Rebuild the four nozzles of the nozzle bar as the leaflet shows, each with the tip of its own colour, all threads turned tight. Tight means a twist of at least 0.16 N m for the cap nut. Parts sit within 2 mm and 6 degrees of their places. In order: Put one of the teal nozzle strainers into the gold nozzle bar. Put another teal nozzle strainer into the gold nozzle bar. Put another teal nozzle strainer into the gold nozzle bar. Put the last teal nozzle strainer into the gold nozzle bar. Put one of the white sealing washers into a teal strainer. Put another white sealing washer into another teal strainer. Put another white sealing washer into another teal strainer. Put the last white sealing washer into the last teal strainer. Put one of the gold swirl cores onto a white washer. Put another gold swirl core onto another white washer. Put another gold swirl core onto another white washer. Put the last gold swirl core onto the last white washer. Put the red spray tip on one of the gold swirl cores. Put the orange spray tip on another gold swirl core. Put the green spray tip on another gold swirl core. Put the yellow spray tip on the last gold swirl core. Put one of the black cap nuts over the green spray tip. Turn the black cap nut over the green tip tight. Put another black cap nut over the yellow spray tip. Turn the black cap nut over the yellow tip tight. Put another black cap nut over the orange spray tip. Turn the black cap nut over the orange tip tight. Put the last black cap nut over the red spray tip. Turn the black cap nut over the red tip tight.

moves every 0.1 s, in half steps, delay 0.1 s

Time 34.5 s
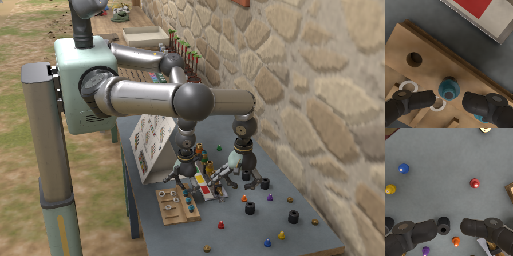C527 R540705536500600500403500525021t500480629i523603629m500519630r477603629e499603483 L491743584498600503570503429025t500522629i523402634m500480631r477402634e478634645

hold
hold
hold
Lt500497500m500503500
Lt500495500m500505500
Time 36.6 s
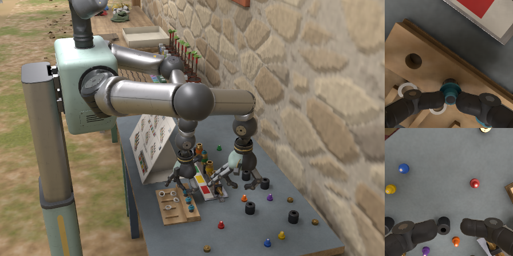C527 R540705536500600500403500525021t500480629i523603629m500519630r477603629e499603483 L491743584498600503570503429009t500516628i523414641m500489630r477414641e478636646

L502460506i500506503r500506503
L512452516
L528452532500500502500i500505502m500508496r500505502
L546454548t500494498i500504502r500504502
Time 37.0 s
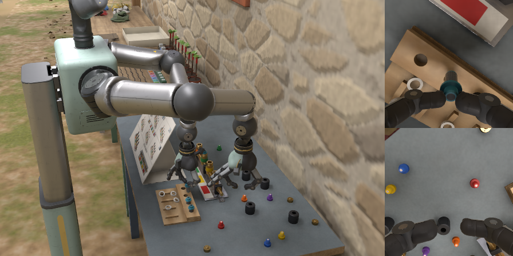C527 R540705536500600500403500525021t500480629i523603629m500519630r477603629e499603483 L493735587498600502570503429008t500515629i523418643m500489631r477418643e478631648

L558458562
L562460566
L562462566e498462530
L556468564e500452524
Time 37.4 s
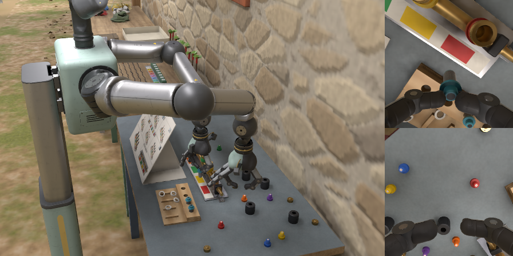C527 R541705536500600500403500525021t500480629i523603629m500519630r477603629e499603483 L507726600497600502570504429008t500515629i523422645m500489631r477422645e479624657

L548472566
L536476564
L524482568
L516482570
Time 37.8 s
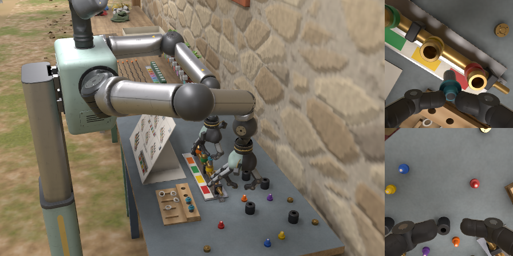C527 R540705536500600500403500525021t500480629i523603629m500519630r477603629e499603483 L517721614497600502570504429008t500515630i523422645m500489631r477422645e477616663

L506484572
L496488574
L488490576
L478494580
